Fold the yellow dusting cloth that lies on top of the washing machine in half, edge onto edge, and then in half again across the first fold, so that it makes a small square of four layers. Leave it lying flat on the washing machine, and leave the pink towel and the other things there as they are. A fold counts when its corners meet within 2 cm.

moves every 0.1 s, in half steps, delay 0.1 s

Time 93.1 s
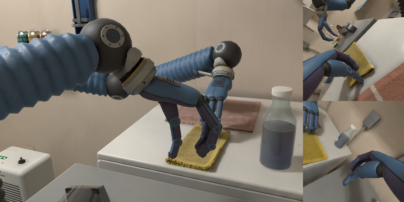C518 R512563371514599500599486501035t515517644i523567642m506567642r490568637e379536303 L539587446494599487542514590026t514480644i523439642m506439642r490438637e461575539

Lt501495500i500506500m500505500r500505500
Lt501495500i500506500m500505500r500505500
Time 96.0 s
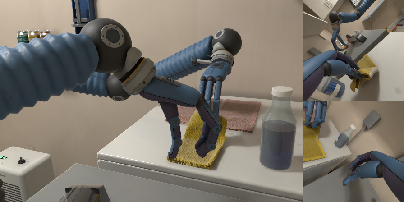C518 R512563371514599500599486501035t515517644i523567642m506567642r490568637e379536303 L534571434486595471540532586006t514470644i524449643m506448643r490456638e462575533

L471510446480502508500
L475522450482500508500t500497500
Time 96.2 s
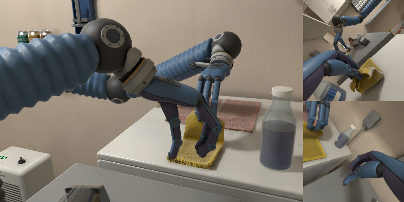C518 R512563371514599500599486501035t515517644i523567642m506567642r490568637e379536303 L531571428483592465540539583006t515470644i524449643m506448643r490456638e461578531

L479528456486500508500i499504498
L482530466492500506500
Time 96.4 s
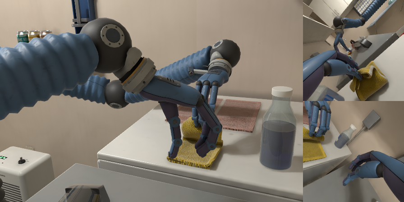C518 R512563371514599500599486501035t515517644i523567642m506567642r490568637e379536303 L528573422480589459539546580006t515470644i524449643m506448643r490456638e460582528

L486528474496500502500
L488522482
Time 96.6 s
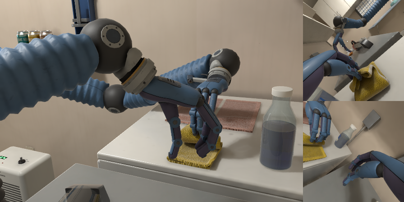C518 R512563371514599500599486501035t515517644i523567642m506567642r490568637e379536303 L526578417478587456537550578006t514470644i524449643m506449643r490456638e459587526

L492516490t501496500i499505498
L494510494
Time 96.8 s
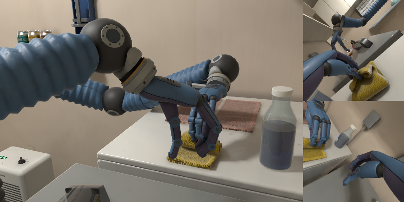C518 R512563371514599500599486501035t515517644i523567642m506567642r490568637e379536303 L525580416478587455537550578006t514470644i524449643m506449643r490456638e458588525

hold
L498504498
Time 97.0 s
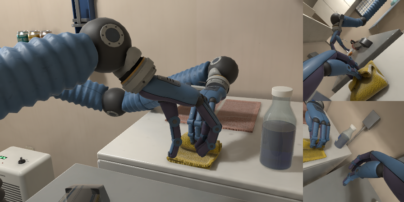C518 R512563371515599500599485501035t515517644i523567642m506567642r490568637e379536303 L525581415478587455538550578006t514470644i524449643m506449643r490456638e458588525

hold
hold
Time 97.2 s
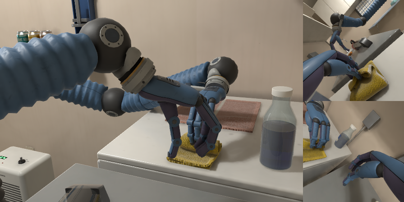C518 R512563371514599500599486501035t515517644i523567642m506567642r490568637e379536303 L525581415478587455538550578006t514470644i524449643m506449643r490456638e458589525

L496498492t500499500i499501499m500500499r500497500
L492492488t500511501i500489500m500488500r499486501
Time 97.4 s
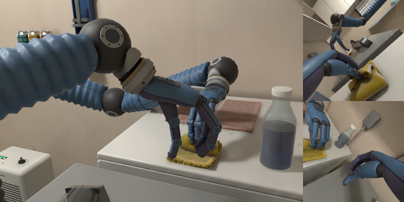C518 R512563371514599500599486501035t515517644i523567642m506567642r490568637e379536303 L525581415478587455537550578006t514470644i524449643m506448643r490456638e458589525

L488484480t500524500i500475500m500475500r500473501
L488478478t501526499i499479499m500478499r500471500
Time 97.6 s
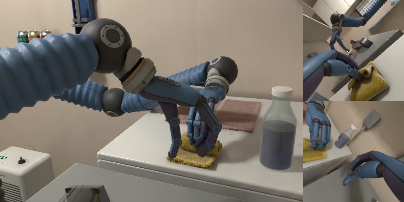C518 R512563371514599500599486501035t515517644i523567642m506567642r490568637e379536303 L524580414478587455537550578017t514475645i524444643m506442643r489448638e458589525

L490470480i499480499m500485499r501481499
L490460488m500492499r500489499
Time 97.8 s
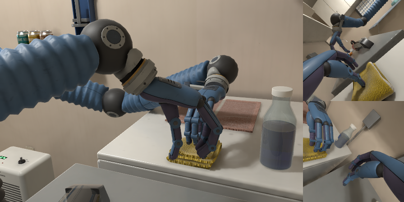C518 R512563370514599500599486501035t515517644i523567642m506567642r490568637e379536303 L523579411478587456537550578052t515493644i523427643m506426643r489428638e458588523

L492446498502496498500t500503499i500494500r500493499e510476500
R496496500 L494434510504488498500e512468516
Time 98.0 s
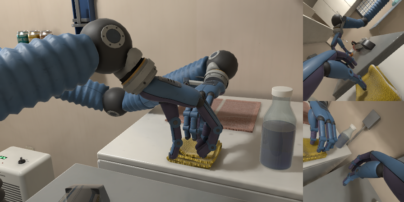C518 R512563370514599500599486501035t515517644i523567642m506567642r490568637e379536303 L523574410478587456537549579062t515497643i523420642m506421642r490422638e459587522

L494424526510476498500m500499500r500497500
R498496498 L495416542516464498500
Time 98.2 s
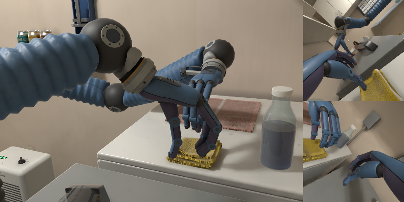C518 R512563371514599500599486501035t515517644i523567642m506567642r490568637e379536303 L523567412481588457533547582063t515498643i523419642m506420642r490419637e460584525

L495422558518458498500
L495434570518458498500
